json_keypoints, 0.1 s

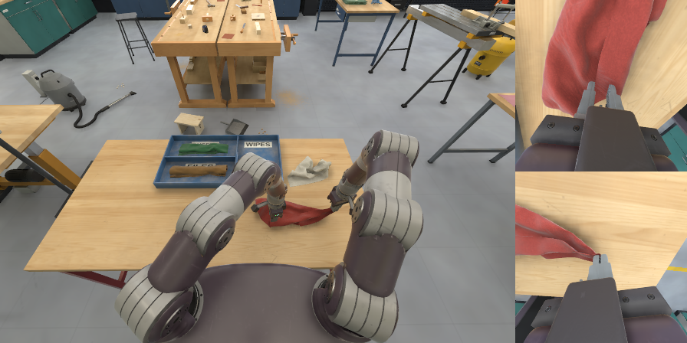R 440 -341 885, 1 0 -100, 31 -95 0, 2. L 425 -72 833, -1 0 -100, -99 -16 1, 24. Base. Head 0 52. Camera 19 -2 1689, 61 0 -79, 0 -100 0
{"right": {"points": [438.7, -341.2, 1004.7, 436.2, -330.9, 884.7, 442.9, -351.5, 884.7]}, "left": {"points": [425.5, -72.6, 953.5, 403.0, -75.9, 833.6, 446.4, -68.8, 833.4]}, "base": [0.0, 0.0, 0.000], "head": [0.000, 0.909]}

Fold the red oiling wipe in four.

{"right": {"points": [438.8, -341.1, 1004.6, 436.6, -331.7, 884.6, 442.7, -350.8, 884.7]}, "left": {"points": [426.2, -73.0, 947.2, 405.1, -76.6, 827.3, 446.7, -69.7, 827.1]}, "base": [0.1, 0.2, 0.000]}
